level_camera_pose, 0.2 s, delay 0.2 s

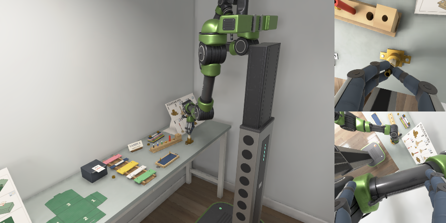R 399 94 1716, -12 99 0, -39 -5 92, 126, tips 0 -75 146, 12 74 147, -12 74 147. L 157 814 1709, -12 98 -15, 61 19 77, 4, tips 0 11 145, 12 -9 146, -12 -10 146. Base. Camera 1723, -1 35 94, 100 3 0
R600524679488599500461495592126t500500500i500500500m500500500 L539703677488598485561519577004t500500500i500500500m500500500 B500500500

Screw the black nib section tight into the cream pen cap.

L540703677482598502598518488000t500492497i500505498m500504498
